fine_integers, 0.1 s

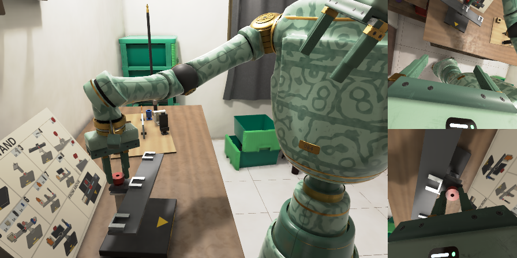R 601 -236 942, -1 -1 -100, 100 -10 -1, 29. L 336 84 1230, 21 -38 -90, -55 -81 21, 110. Base. Camera 801 314 1302, -57 -72 -39, -78 62 0
60133,-23640,94173,23228,21090,-277,2909,33593,8424,123029,26795,-7606,4513,11000,0,0,0

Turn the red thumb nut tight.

60173,-23643,94168,22706,21648,-287,2525,33632,8418,123018,26785,-7597,4511,11000,8,10,1
